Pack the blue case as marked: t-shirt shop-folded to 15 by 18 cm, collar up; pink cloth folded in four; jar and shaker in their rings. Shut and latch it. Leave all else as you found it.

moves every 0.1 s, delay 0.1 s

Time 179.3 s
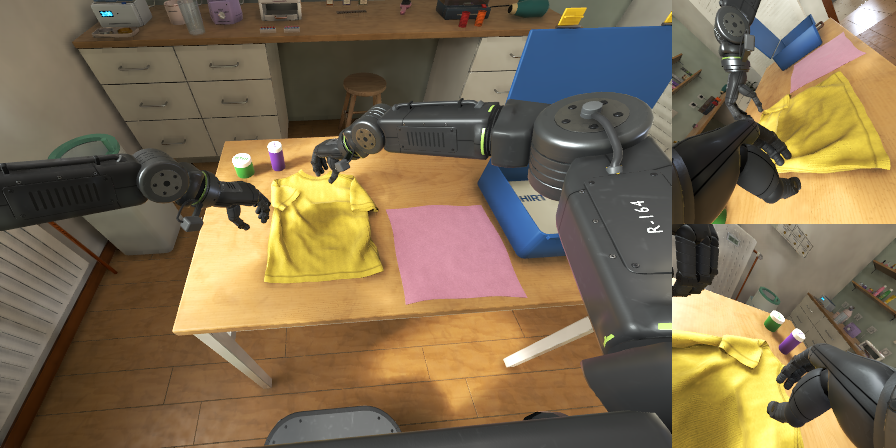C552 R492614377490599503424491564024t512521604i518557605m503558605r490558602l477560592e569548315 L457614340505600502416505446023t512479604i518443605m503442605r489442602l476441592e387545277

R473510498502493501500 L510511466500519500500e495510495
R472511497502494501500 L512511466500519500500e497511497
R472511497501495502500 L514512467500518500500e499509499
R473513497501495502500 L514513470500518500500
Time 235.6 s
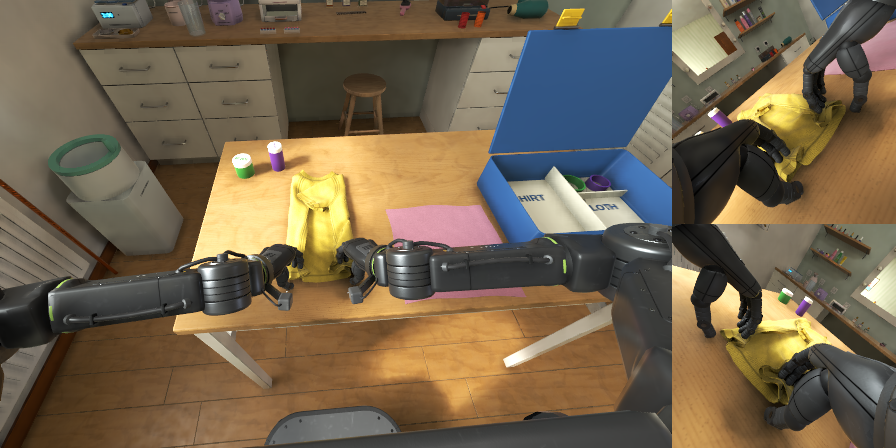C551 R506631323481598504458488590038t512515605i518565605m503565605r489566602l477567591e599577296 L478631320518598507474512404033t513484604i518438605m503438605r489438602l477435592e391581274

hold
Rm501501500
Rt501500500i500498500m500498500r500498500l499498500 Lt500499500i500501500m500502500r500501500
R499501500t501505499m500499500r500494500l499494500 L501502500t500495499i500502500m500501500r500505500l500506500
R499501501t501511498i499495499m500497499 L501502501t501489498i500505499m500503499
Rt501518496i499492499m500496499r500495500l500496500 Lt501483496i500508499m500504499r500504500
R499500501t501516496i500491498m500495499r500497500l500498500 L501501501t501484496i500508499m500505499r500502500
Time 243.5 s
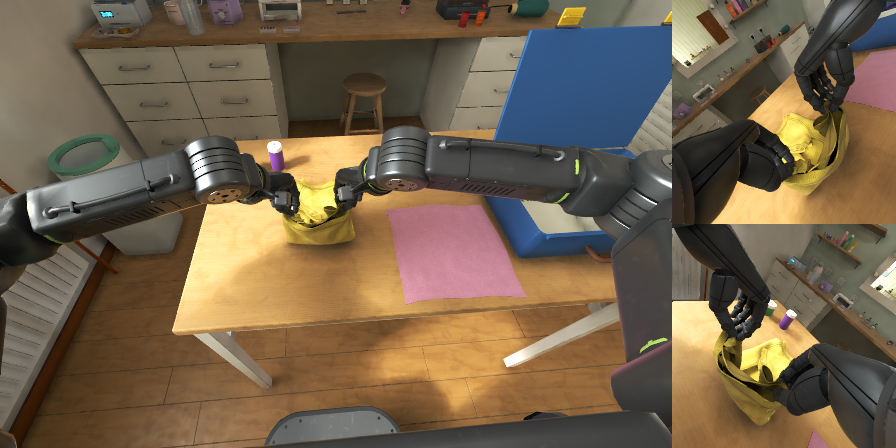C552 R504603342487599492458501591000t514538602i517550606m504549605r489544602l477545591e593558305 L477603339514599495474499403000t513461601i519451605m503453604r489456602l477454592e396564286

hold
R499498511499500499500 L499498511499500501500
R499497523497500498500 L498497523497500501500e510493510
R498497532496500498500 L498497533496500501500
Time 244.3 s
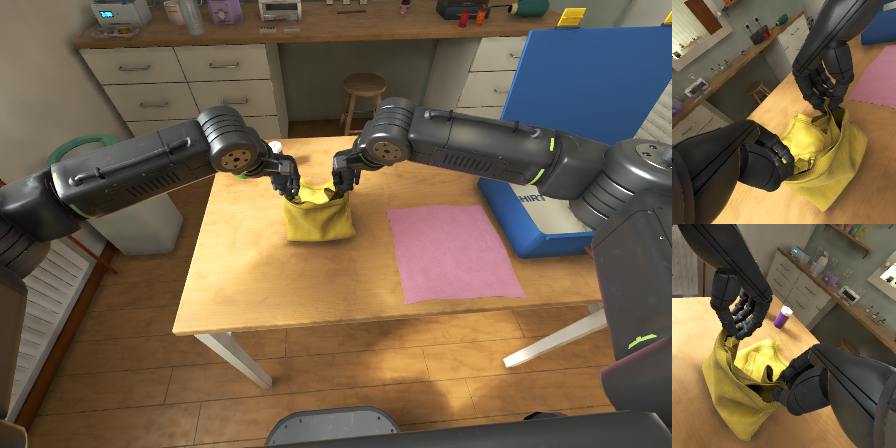C552 R503603355490599486458509590000t514538602i517550606m504549605r489544602l477545591e587557309 L476603353512599488474491404000t513461601i519451605m503453604r489456602l477454592e402562291

R498506533497500498500 L498506533497500501500
R498508531497500498500 L498508531497500501500
R498510530497500498500 L498510530497499501500
R498512527e476503508 L497512527497499502500
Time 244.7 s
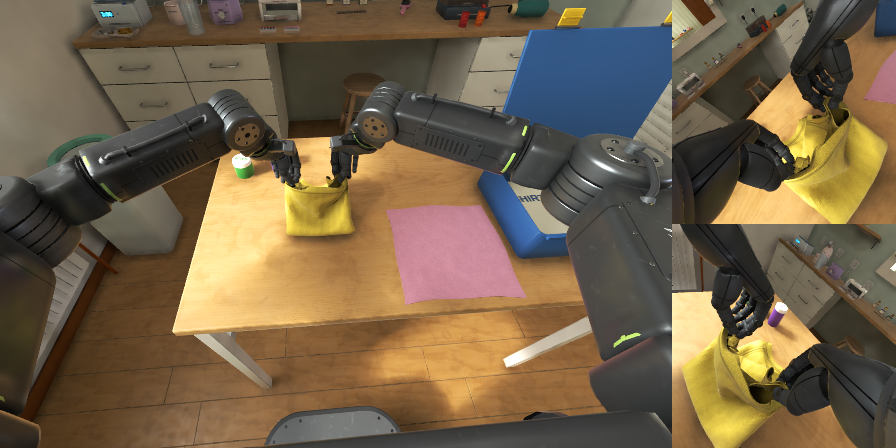C552 R502605367493598481458514589000t514538602i517550606m504548605r489544602l477545591e580558312 L475605364511598483474486404000t513460601i519451605m503453604r489456602l477454592e409562296

R499513525498501499500 L497513525498500502500
R499514523498501499500 L498514523498500501500
R499515521498500498500 L499515521498500501500
R499516518 L499516518
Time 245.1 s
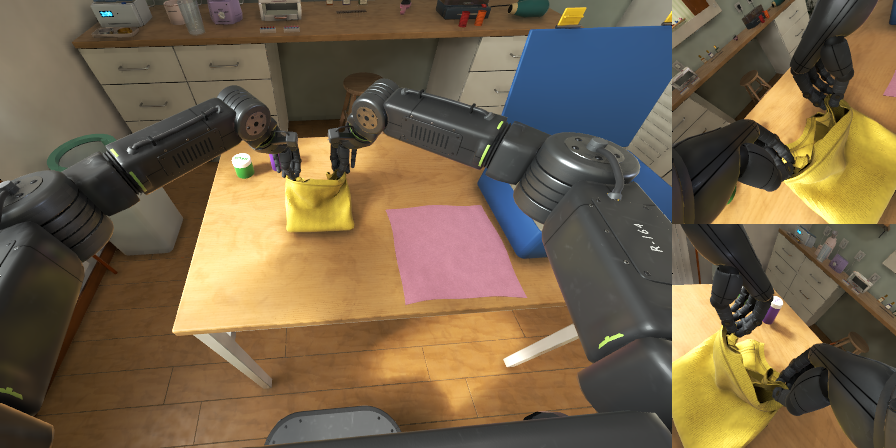C552 R501609375494597478458518589000t514538602i517550606m504548605r489544602l477545591e572559314 L474610373509597479474482405000t513460601i519451605m503453604r489456602l477454592e416563299

R499516516499500499500 L498516515499500501500
R500516513 L498516513
R500516511 L499515511499500501500
R500515508500500499500 L499515509
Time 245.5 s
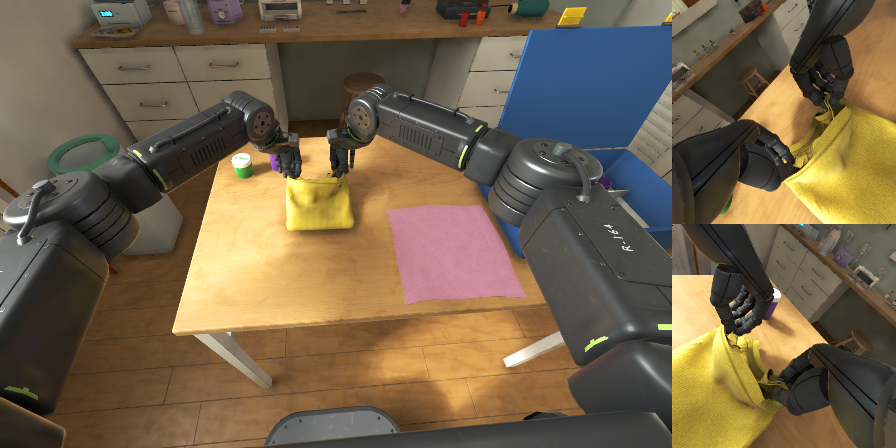C552 R501615381495597476458520589000t514538602i517550606m504548605r489544602l477545591e565561315 L473615378508597477474480405000t513460601i519451605m503453604r489456602l477454592e423565302

R500514507 L499515507
R500514505 L499514505
R500513503 L500513503
R499512501500500500500 L500512501
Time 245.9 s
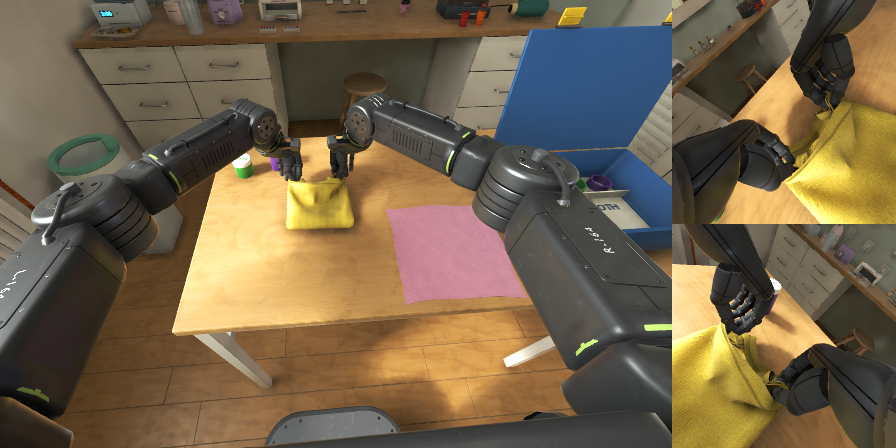C552 R501620384496597476458520589000t514538602i517550606m504548605r489544602l477545591e560564315 L473621381508597476474479406000t513460601i519451605m503453604r489456602l477454592e428567303

R500510500 L500511500e508502502
R500507500
hold
hold
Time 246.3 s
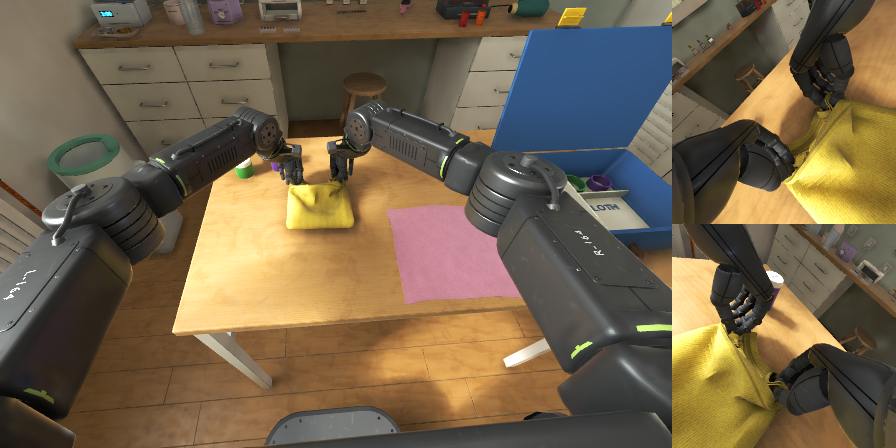C552 R501624384496597475458521588000t514538602i517550606m504548605r489544602l477545591e558566315 L473624382508597477474479406000t513460601i519451605m503453604r489456602l477454592e429568303

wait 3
L500499498
hold
hold
R499499500501501500500 L501498500501499500500t501490496i498510497
R499499502502501500500t500508497i500490497m500496498r500501500l500502500 L501498502502499501500t501492497i498509497m500502500
R498498503503501500500t499498500i500496498m500500499r500505500l500505500 L502498504503499501500t501496499i499507498m500501500r500498500l500499500
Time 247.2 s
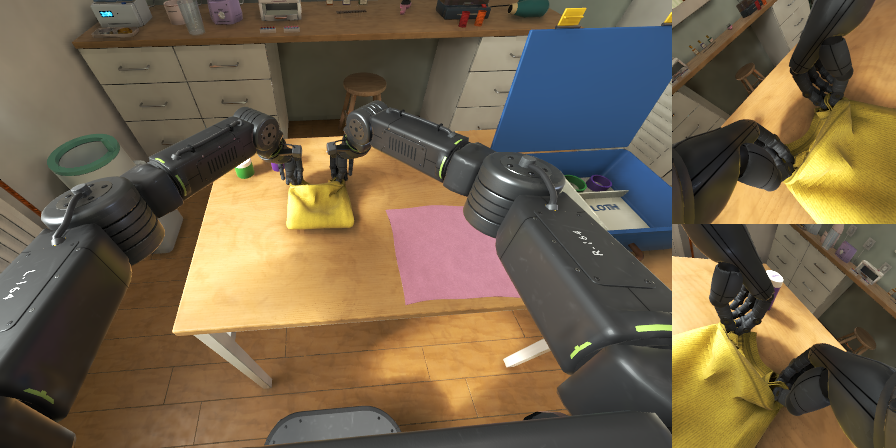C552 R501624385496597476459520589000t514538602i517550606m504548605r489544602l477545591e558566315 L473624382508597477475480405000t513461602i518451605m503453604r489456602l477454592e429568303

R498498504503501499500t498491502i501500500m500502500r500507500l499506500 L502498505503499501500t501505501i500502499m500498501r500495500l500495500
R498498504504501499500t498488502i500503500m500505500r500508500l500507500 L502498505503499501500t500513503i500497500m500494501r500493500l499491500
R497498504504501500500t498490502m500504501r500505500 L502498505503499500500t500511503i500498500m500497501l500495500
R497498503504501500500t500492501i500506500m500505500r500506500l500506500 L501499505504498500500t500512501i500493500m500493500r500492500l500494500
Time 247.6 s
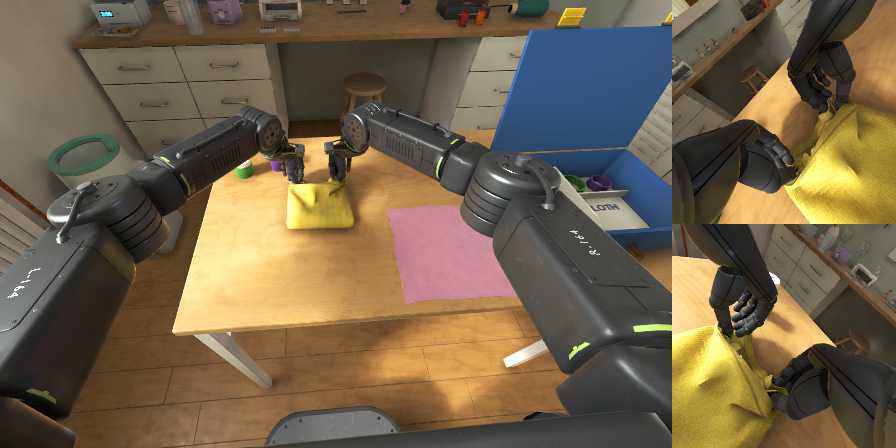C552 R500624387496598480460517590011t513528604i518551605m503552605r489552602l477553591e556566315 L474624384507598480476483404006t513468604i518450605m503449605r489451602l477448592e431568303

R497499503503501500500t500496500i500504500r500504500 L502499505t500507500i500495500l500495500
R498499504502501500500 L501499505503499501500m500496500
R499500505 L501499505
R500500509 L499499509
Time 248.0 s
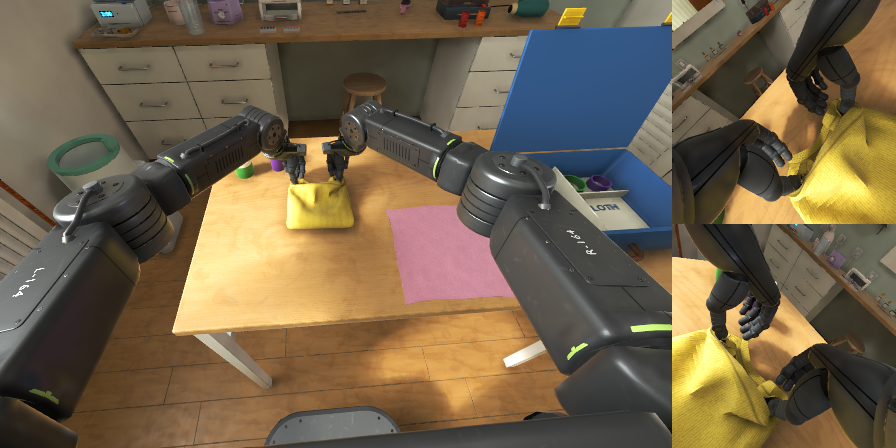C552 R499624389496598483461514591020t512523605i517556605m503555605r489556602l477557591e555566315 L474624386507598484478486404020t513477604i518445605m503444605r489444602l476442592e432568304

R500499512m500501500l500501500 L499499512i500499500
R499494512 L499495513
R499489510t500499500i500501500m500501500r500501500l500502500 L499490510t500501500i500499500m500499500r500499500l500499500
R499484506m500501500 L500484506
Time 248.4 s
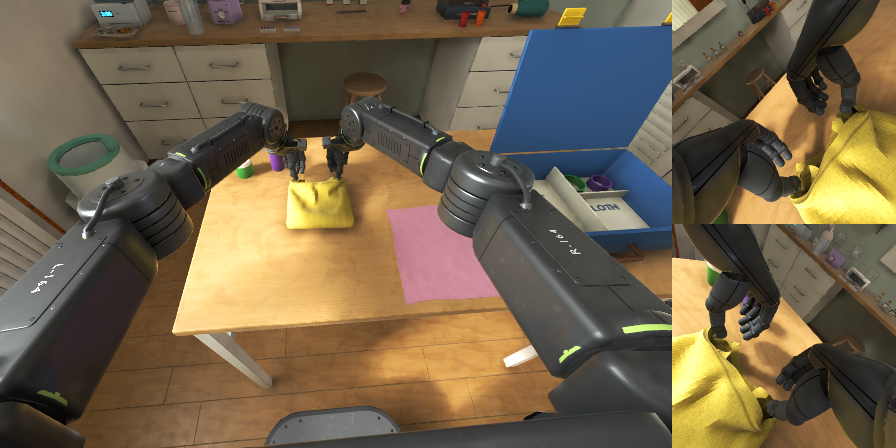C552 R499623393495598482461514591021t512523604i517556605m503556605r489556602l477558591e548566315 L474623391507598484478486404021t513477604i518444605m503444605r489444602l476442592e439567305

R500482502501501499500t500497500i500502500m500502500r500503500l500502500 L500481502500499500500t500502500i500498500m500498500r500497500l500497500
R501483499t500498500i500502500r500502500 L500483499t500502500m500498500
R501486497500502499500t500498500i500502500m500502500r500502500l500502500 L500486497500499501500t500503500i500497500m500497500r500498500l501497499
R501489496t500498500i500502500m500502500r500502500l500502500 L499489496500498501500r500498500
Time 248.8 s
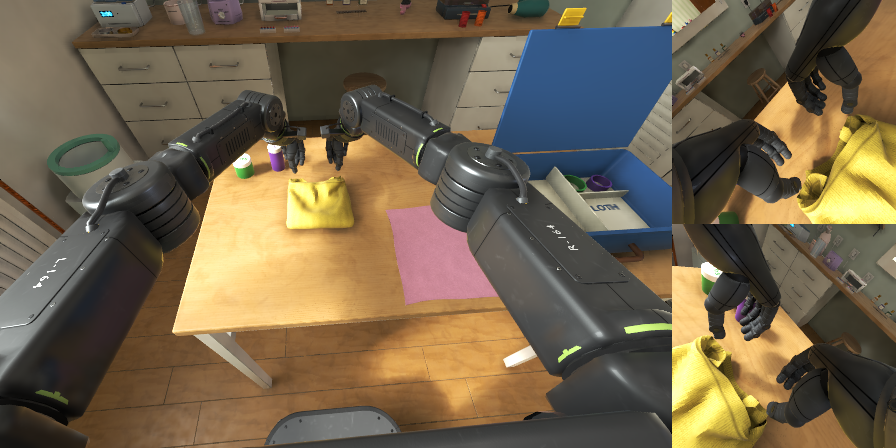C552 R498618395496598483462514591025t512520604i518558605m503558605r489559602l477560591e545563315 L474618392507598484478486403025t513479604i518442605m503442605r489441602l476439592e442564306

R501490495499502499500t500498500i500502500m500502500r500502500l500502500 L499490495499498501500t500503500i500498500m500498500r500498500l500498500
R502491494t500497500i500502500m500502500r500502500l500502500 L499491494i500498500m500498500l500498500
R502492493499502499500i500502500m500502500r500502500l500502500 L499492493499498501500t500503500i500497500m500498500r500498500l500498500
R503493492t500497500i500503500m500503500r500502500l500502500 L499493492m500498500r500498500l500498500
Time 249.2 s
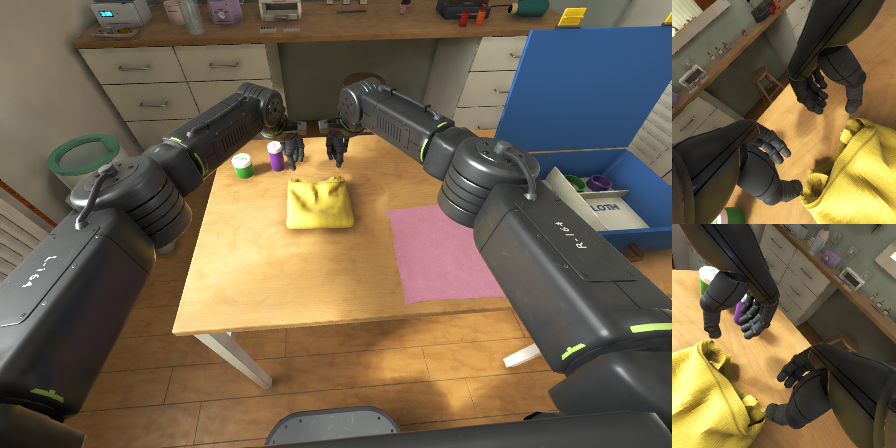C552 R499615394497598482464515592030t512518604i518560605m503561605r489561603l477563591e547562316 L473615391506598483480485403030t512482604i518439605m503439605r489439602l477437592e440563306

R503494491499502500500r500502500l500502500 L499494491499498500500t500503500i500498500m500498500r500497500l500498500
R503495490t500497500i500503500m500502500r500502500l500503500e512495501 L499495490499498500500i500498500m500498500l500498500
R503495489499502499500m500502500r500502500 L499495488t500502500i500498500m500497500r500498500l500498500
R504496488t501498500i500502500m500502500r500502500l500502500 L498496487499498501500t500502500r500498500l500498500
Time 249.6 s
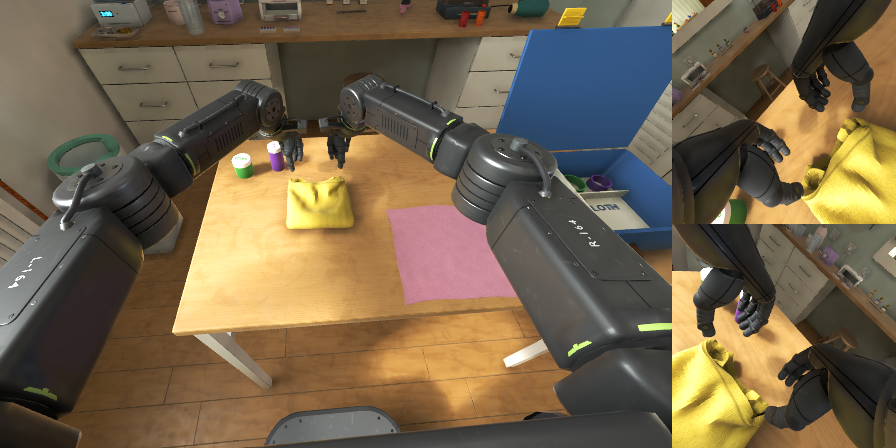C552 R500613391497598482466516593036t512515604i518564605m503563605r489564603l477566591e552560316 L473613389506598482483484403036t512485604i518436605m503437605r489436602l477434592e436562305

R504497488t501498500m500502500r500502500l500502500 L498497487i500498500l500498500
R503499490500501500500 L498498490
R502499492t500499500 L500499492
hold
